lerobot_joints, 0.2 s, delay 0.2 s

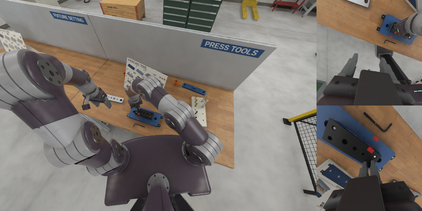R joints -40 65 7 71 0 38 -163, 445 129 94, 0 0 -100, -39 92 0, 11. L joints 19 8 13 119 0 40 -34, 360 296 314, 1 0 -100, -25 -97 -1, 66. Torso joints 854. Base. Camera 10 -4 863, 50 -5 -86, -9 -100 0
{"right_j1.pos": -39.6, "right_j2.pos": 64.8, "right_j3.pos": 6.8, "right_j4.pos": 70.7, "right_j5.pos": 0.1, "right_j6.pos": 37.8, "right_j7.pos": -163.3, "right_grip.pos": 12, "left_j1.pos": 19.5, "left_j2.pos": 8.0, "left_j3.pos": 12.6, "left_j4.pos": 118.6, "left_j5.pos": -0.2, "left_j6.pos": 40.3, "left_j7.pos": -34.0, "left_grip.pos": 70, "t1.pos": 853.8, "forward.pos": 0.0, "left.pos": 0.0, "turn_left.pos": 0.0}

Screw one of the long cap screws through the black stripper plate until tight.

{"right_j1.pos": -39.6, "right_j2.pos": 65.1, "right_j3.pos": 7.0, "right_j4.pos": 70.5, "right_j5.pos": -0.7, "right_j6.pos": 37.4, "right_j7.pos": -162.7, "right_grip.pos": 0, "left_j1.pos": 19.5, "left_j2.pos": 8.0, "left_j3.pos": 12.6, "left_j4.pos": 118.6, "left_j5.pos": -0.1, "left_j6.pos": 40.3, "left_j7.pos": -34.0, "left_grip.pos": 70, "t1.pos": 853.8, "forward.pos": 0.0, "left.pos": -0.1, "turn_left.pos": 0.0}
